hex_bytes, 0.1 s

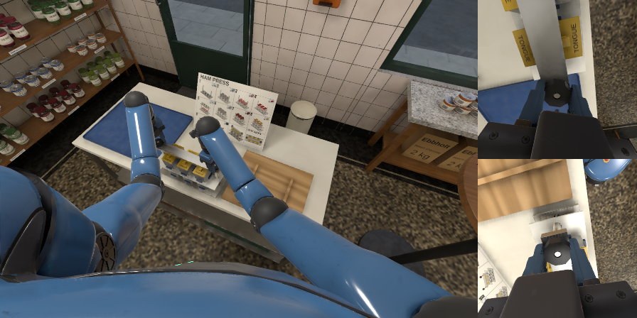R -97 697 423, 0 100 0, -48 0 -88, 36. L -350 697 541, 0 100 0, -73 0 -68, 36. Base. Camera 1744, 0 84 55, 100 0 0

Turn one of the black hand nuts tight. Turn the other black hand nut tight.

7F580380080D8148116C48008008008008048096C2800800800
